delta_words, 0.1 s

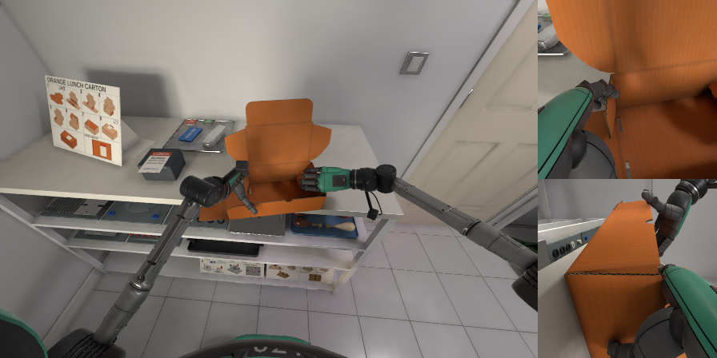R 147 481 468, -39 62 68, -92 -22 -32, 45, tips 15 19 125, 21 82 126, 4 76 125, -12 74 121, -28 77 109. L -55 463 409, 54 83 13, 24 0 -97, 96, tips 15 31 112, 21 -122 113, 2 -124 114, -12 -124 110, -29 -120 90. Base. Head 3 43. Camera 1426, 0 70 71, 100 0 0

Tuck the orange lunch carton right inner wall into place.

R left 2 down 5 away 1 tipaway 1 close 4t500503500i500500500m500499500r500500500l500500500 L right 13 down 8 tipnear 2 ccw 6 tipright 1t500499501i479497494m518523505r500500501l500500500
